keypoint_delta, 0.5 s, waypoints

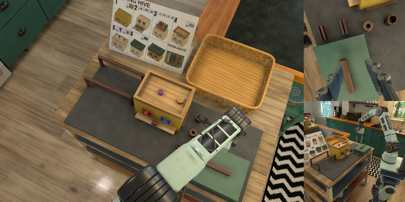R 228 953 249, -1 100 1, 43 0 90, 52. Base. Camera 1131, 0 91 42, 100 0 0

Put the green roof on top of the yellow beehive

R527541447500500496504500504 B500500500
